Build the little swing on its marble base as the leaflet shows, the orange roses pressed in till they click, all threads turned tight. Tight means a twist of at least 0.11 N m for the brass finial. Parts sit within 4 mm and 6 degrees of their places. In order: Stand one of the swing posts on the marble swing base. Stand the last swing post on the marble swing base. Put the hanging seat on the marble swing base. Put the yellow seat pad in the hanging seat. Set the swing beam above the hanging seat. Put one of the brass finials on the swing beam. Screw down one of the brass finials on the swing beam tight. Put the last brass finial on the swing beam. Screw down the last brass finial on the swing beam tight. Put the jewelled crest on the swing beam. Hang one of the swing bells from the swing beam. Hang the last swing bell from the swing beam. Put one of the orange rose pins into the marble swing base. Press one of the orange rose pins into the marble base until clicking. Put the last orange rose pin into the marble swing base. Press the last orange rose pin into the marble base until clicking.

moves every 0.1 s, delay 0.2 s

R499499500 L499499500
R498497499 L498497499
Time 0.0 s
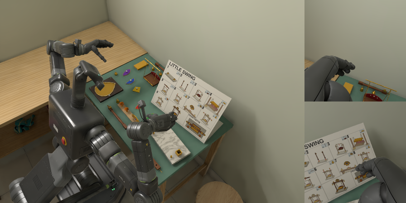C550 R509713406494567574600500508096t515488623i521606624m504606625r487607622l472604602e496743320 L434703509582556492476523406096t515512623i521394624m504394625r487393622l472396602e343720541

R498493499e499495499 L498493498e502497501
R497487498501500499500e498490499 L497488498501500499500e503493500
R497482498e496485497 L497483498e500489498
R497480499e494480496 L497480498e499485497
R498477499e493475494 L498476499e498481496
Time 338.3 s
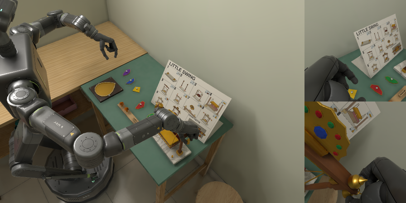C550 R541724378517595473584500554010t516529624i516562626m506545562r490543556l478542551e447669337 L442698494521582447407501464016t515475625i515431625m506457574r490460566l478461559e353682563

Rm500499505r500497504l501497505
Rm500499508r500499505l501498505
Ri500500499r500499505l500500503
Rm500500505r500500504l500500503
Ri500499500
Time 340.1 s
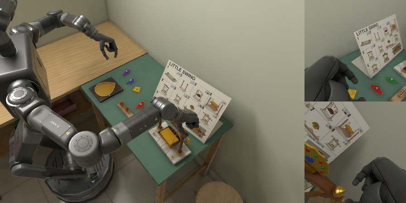C550 R538704385521596481578495562017t515525624i515569626m507543574r490540566l478539559e446663334 L442698494521582447407501464016t515475625i515431625m506457574r490460566l478461559e352682563

hold
hold
Rt500499500i500502500
Rt500490502i499512502
Rt500477502i500524501
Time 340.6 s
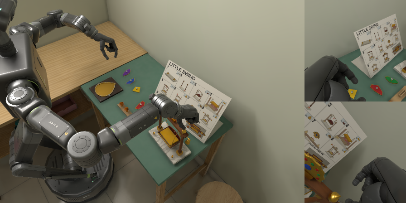C550 R538703386521596482577494563018t515524624i515570626m507543574r490540566l478539559e446663334 L442698494521582447407501464016t515475625i515431625m506457574r490460566l478461559e352682563

Rt500470500i500528499
Rt501472497i501525496
hold
hold
hold
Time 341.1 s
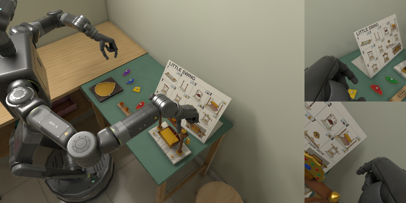C550 R538703386521596482578494563069t515490624i515604624m507543574r490540566l478539559e446663334 L442698494521582447407501464016t515475625i515431625m506457574r490460566l478461559e352682563

R498496501501499500500t499500500i500496501
R497487506505493500500t500506502i500489502
R496478511510488499500t500511501i500484500
R494478514513486499500t500511501i500486495
R493482515514487499500t500511499i500488489
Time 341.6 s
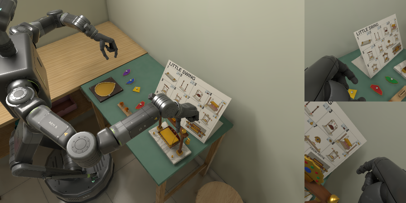C550 R537699389523597491571489569061t515493625i515595625m507543574r490540566l478539559e445662334 L442698494521582447407501464016t515475625i515431625m506457574r490460566l478461559e352682563

R493486516515488499500t500509496i501489484
R493488516516489499500t500511489i501490487
R493489516516489499500t500512483i501490493
R492490516517490499500t500509486i501490498
R492491516518491500500t501511492i501495500
